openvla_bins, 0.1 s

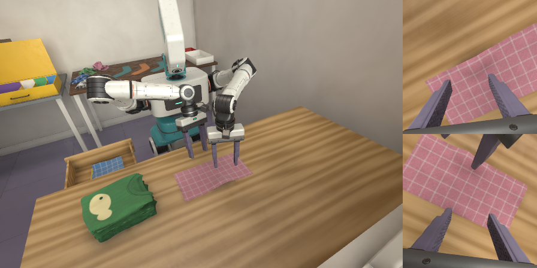R -13 76 852, 18 93 32, -75 35 -57, 68. L 97 116 788, 8 83 55, -99 11 -3, 69. Base. Camera 1450, -6 -81 -59

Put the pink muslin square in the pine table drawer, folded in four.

133 130 130 130 136 132 140 126 133 126 128 120 122 138 128 128 128
